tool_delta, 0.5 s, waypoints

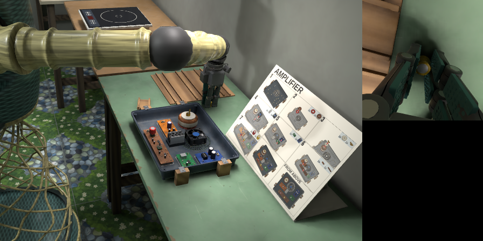R 175 800 1351, -1 100 0, 37 0 -93, 17. Base. Camera 822, 4 55 83, 100 -8 0

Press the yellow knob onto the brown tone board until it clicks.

R495504469501499500483 B500500501
